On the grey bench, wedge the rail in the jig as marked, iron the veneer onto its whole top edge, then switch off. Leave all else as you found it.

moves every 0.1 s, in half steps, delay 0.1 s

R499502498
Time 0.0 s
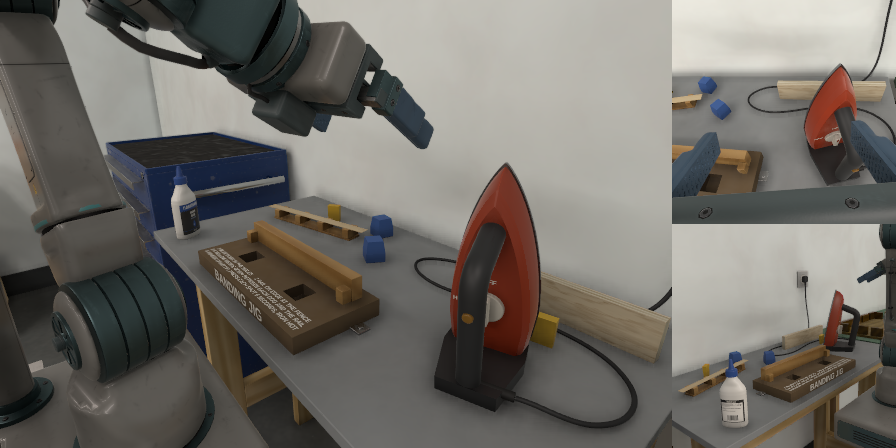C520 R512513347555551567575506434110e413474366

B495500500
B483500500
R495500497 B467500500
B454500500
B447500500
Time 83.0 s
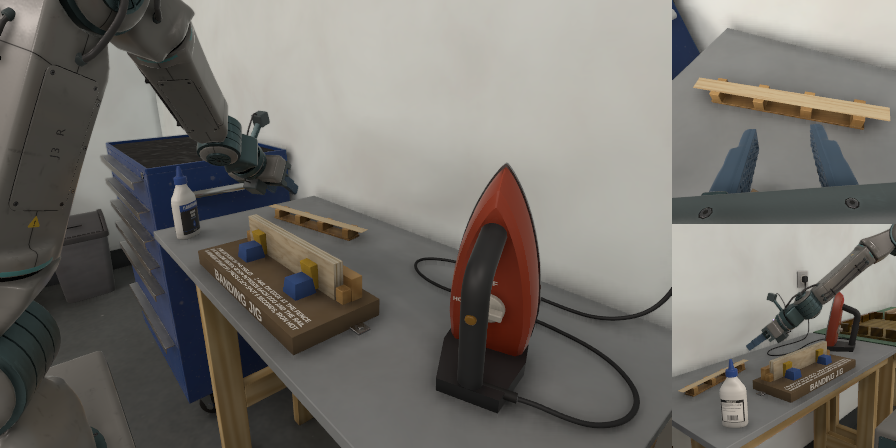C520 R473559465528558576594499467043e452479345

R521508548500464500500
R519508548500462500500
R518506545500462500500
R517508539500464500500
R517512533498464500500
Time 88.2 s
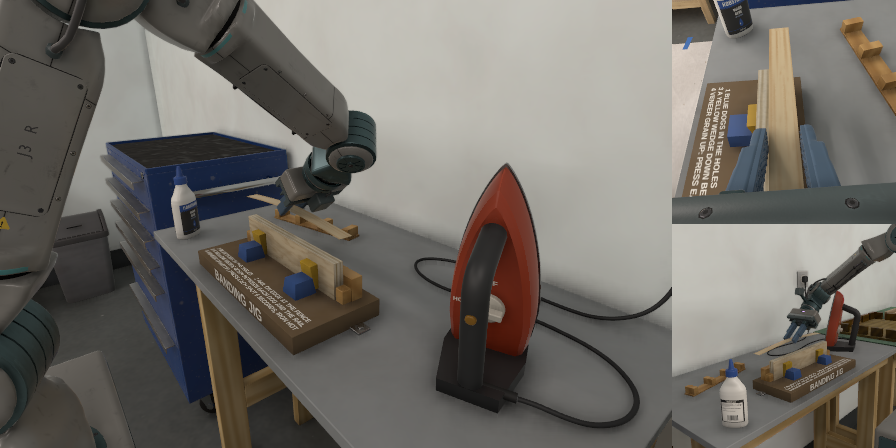C520 R478559424451561562579500562027e449476338

R495530462
R496534483
R499526496
hold
hold
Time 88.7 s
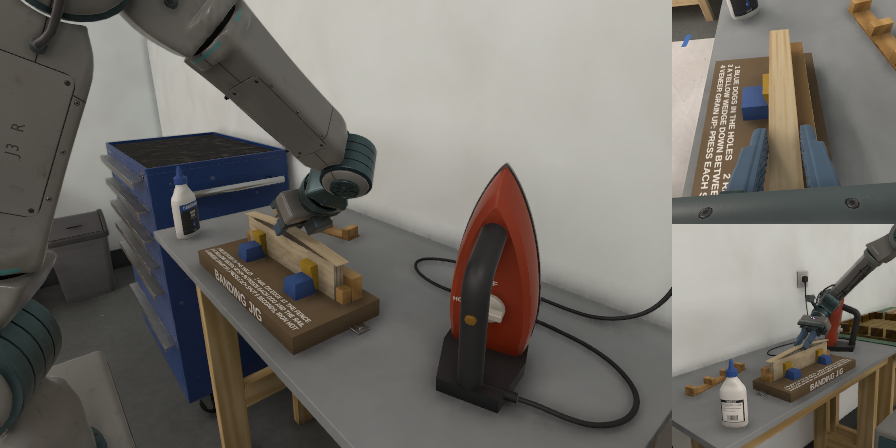C520 R478565419451561562579500561027e450476337

hold
R499500498
hold
R499504498
R499512498
R500520498
R500520498
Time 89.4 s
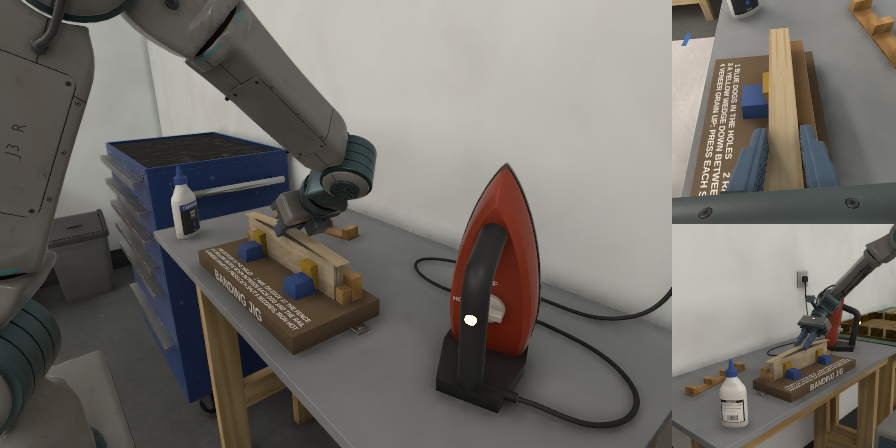C520 R478567419451561562579500561027e451477337

R498516500
hold
hold
R499502498500500500508
hold
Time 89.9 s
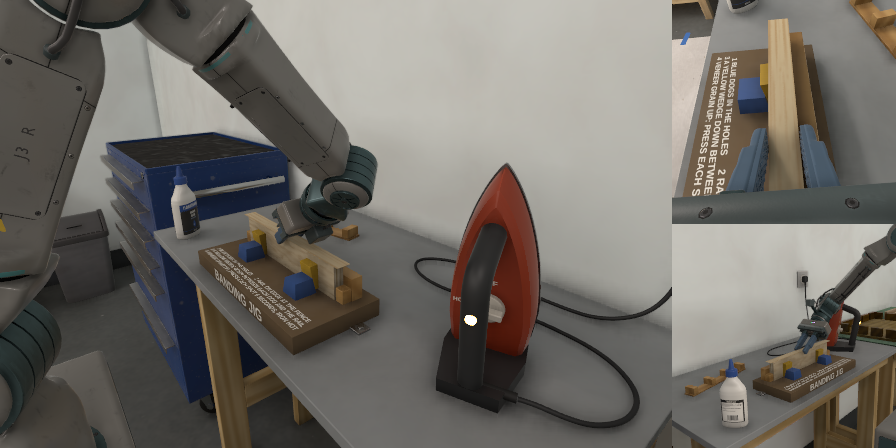C520 R478569419451561562579500561027e452477338

hold
R499488498
R499468498
R503460497500504498500
R510468494500510498506
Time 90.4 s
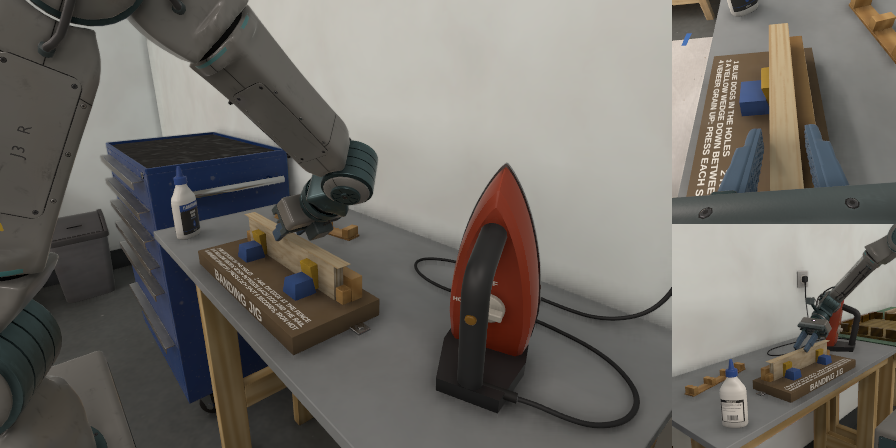C520 R478565419452561562579500561034e449476337

R518480492500520498500
R526490488501528496511
R532496485501534494500
R535496482499536494504
R538496480499536494500
